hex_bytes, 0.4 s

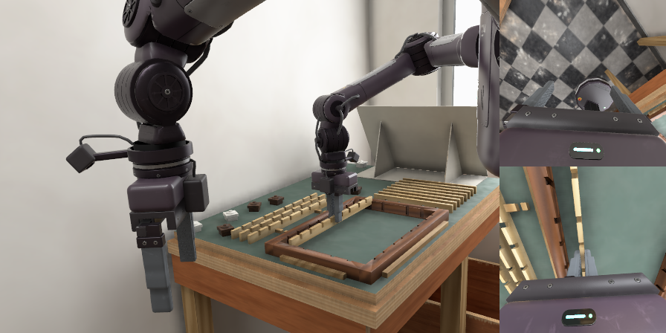R 195 399 1100, 0 100 0, 74 0 -68, 7. L -103 226 471, 0 100 0, 8 0 100, 110. Base. Camera 462, -2 22 98, 100 8 0

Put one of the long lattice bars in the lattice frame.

8028048B6800800800FFF800800800800800800000800800800
